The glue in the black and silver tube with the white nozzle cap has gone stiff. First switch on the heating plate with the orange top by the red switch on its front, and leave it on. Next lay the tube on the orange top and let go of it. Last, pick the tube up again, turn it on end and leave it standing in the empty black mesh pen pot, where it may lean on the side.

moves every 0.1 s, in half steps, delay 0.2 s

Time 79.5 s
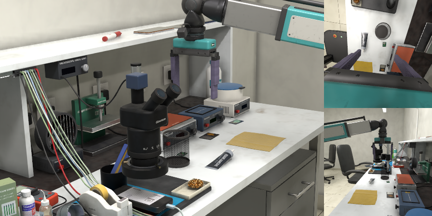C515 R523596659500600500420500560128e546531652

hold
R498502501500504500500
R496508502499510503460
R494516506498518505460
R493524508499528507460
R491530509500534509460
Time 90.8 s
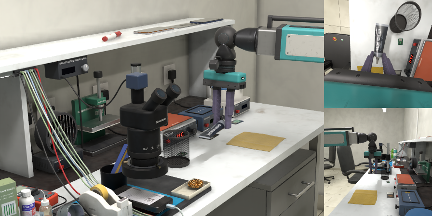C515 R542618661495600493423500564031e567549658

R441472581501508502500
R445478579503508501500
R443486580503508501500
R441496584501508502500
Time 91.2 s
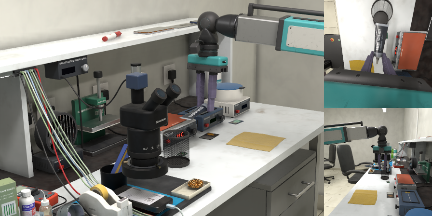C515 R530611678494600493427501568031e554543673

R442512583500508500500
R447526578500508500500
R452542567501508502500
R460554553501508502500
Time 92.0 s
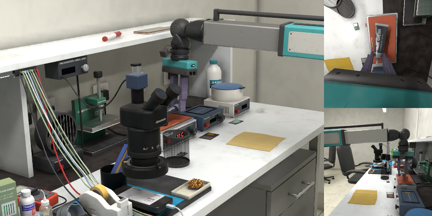C515 R510622705494600494434501575031e535554697

hold
hold
R500500500
hold
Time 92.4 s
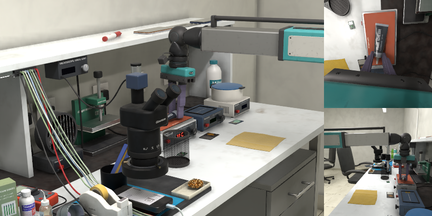C515 R509626706494600494434500575031e535556697

hold
R499498498500500500521
R498498496
hold
R499498498
R502488499497500504500
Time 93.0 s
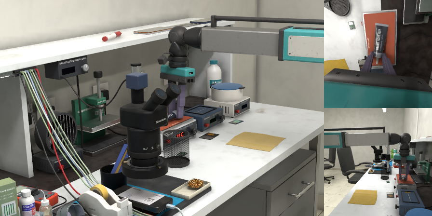C515 R509626706494600494434500575037e534556697

R502480499495500507506
R501474502488500516500
R501472502480500522500
R503472501476500527500
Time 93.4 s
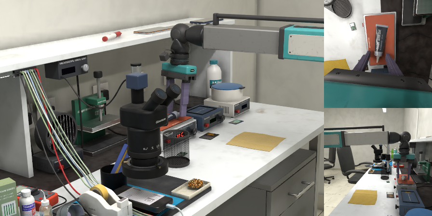C515 R509622705488599490434500575058e538554699

R503474501475500529500
R503474501475500529500
R503472501475500529500
R503474501479500525500
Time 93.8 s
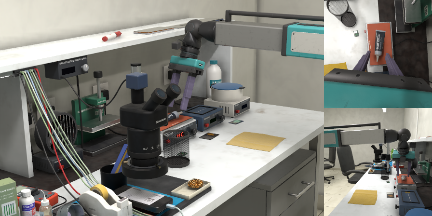C515 R510617706469591473434500575058e551554709

R503480501484500517500
R500488500491498509500
hold
R500498500498500501500
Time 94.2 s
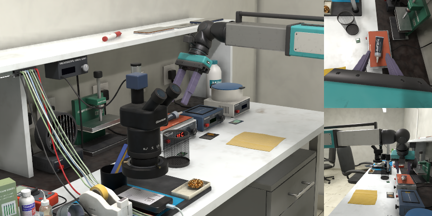C515 R510612706457582462434500575058e558555716

R500500500
hold
R496508497
R494522494
